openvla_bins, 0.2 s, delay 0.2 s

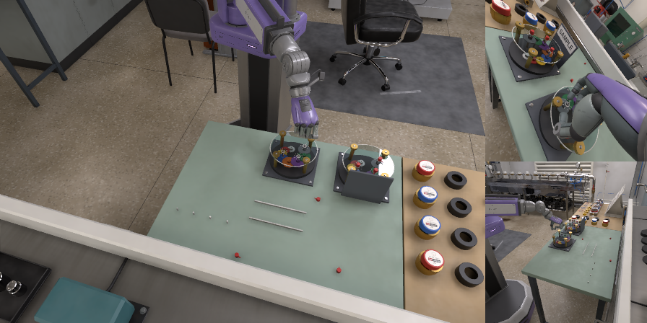R 211 -90 1040, 3 63 78, 27 74 -61, 13, tips 17 25 104, 17 70 105, 6 36 87, -9 32 78, -18 32 70. Base. Camera 852, -4 -63 -77

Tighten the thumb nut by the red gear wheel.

119 126 130 125 82 72 35 128 128 128 128 128 128 128 128 128 128 128 128 128 128 128 128 128 128
